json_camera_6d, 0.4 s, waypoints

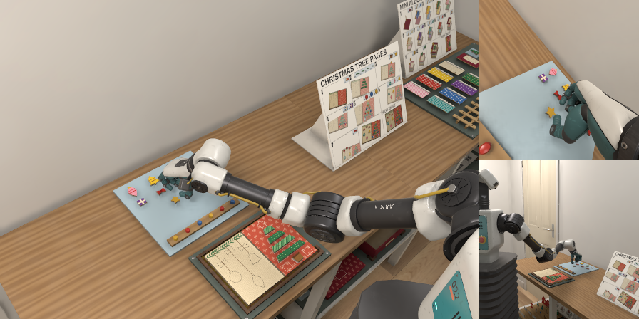R -179 95 1259, -9 70 71, -86 -41 30, 13, tips 17 27 106, 17 66 108, 6 43 74, -9 40 66, -21 39 60. Base. Camera 1008, 9 -70 -71
{"arm": {"position": [-0.179, 0.095, 1.259], "rotation": [-0.496, 0.584, -0.643, -0.864, -0.408, 0.295], "gripper": 0.013, "thumb": [0.017, 0.027, 0.106], "index": [0.017, 0.066, 0.108], "middle": [0.006, 0.043, 0.074], "ring": [-0.009, 0.040, 0.066], "little": [-0.021, 0.039, 0.060]}, "base": [0.000, 0.000, 0.000]}

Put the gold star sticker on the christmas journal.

{"arm": {"position": [-0.185, 0.116, 1.269], "rotation": [-0.503, 0.580, -0.641, -0.860, -0.411, 0.303], "gripper": 0.013, "thumb": [0.017, 0.027, 0.107], "index": [0.017, 0.066, 0.107], "middle": [0.006, 0.043, 0.074], "ring": [-0.009, 0.040, 0.065], "little": [-0.021, 0.039, 0.060]}, "base": [0.000, 0.000, 0.000]}
